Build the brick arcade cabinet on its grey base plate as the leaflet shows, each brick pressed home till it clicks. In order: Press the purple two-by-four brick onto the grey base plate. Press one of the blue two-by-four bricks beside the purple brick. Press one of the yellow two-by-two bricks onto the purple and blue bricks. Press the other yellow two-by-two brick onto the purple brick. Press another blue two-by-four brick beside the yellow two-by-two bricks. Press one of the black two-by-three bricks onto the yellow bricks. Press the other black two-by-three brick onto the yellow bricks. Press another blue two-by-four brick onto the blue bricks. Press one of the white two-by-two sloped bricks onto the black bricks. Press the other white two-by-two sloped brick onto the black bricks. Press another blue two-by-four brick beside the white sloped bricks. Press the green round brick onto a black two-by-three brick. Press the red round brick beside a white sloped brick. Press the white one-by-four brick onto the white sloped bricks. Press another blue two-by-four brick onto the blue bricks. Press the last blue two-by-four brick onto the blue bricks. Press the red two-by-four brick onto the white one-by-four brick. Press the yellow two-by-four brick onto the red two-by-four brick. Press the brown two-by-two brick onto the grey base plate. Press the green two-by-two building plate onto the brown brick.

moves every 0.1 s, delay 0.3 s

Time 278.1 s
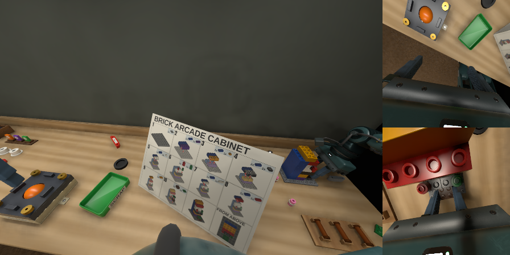C537 R628622335472596504514500599031e632543263 L391567286500600500599500515110e366538220

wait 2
R501483500500499500500
R502466496500496500503
R507460484500490500500
R512465470500484500500
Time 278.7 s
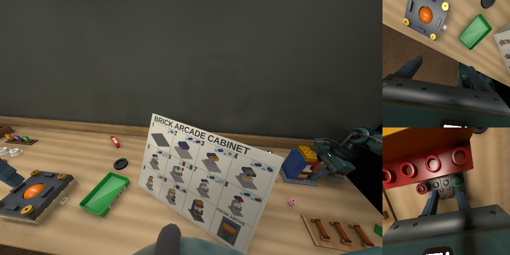C537 R628623334472596504514500599039e632543263 L391567286500600500599500515110e366538220

R517476460500482500500e504506467
R520487453500481500503e502510464
R522495450500481500500e501511463
R521499449500481500500e499509463
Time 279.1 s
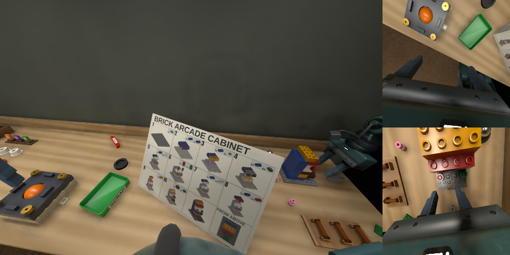C537 R631608328472596501501500600042e634543255 L391567286500600500599500515110e366538220

R521503449499481500500e497509465
R521506451499481500500
R521514454500481500500
R518522459500482500500
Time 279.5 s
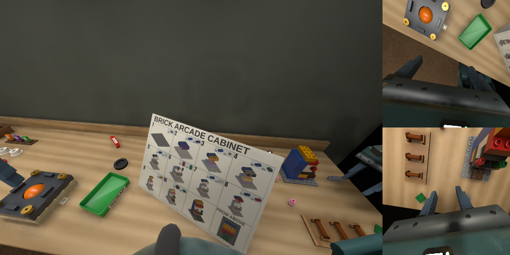C537 R639605308473596494474499596045e634547239 L391567286500600500599500515110e366538220

R512528472500485500500
R507528485500488499500e499503496
R503518494500493499500
hold
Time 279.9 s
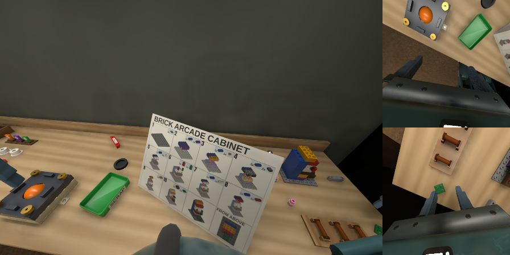C537 R648610288476596486449499586045e633549227 L391567286500600500599500515110e366538220

hold
R500500501500500500500
hold
R500502500500500500497
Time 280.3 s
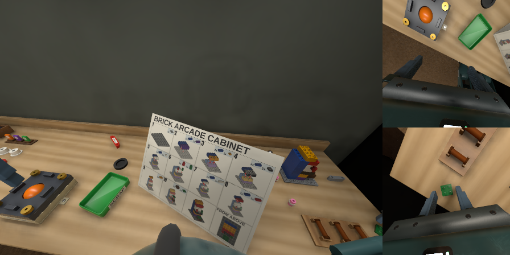C537 R650618284478596484439500579045e632549226 L391567286500600500599500515110e366538220

R500511500
R500520500500501500500
R501522501
R501517500
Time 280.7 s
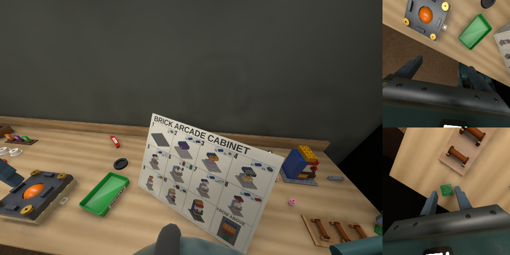C537 R650618284478596484439500579042e632549226 L391567286500600500599500515110e366538220

R500509500
R500503500500500500500
hold
hold
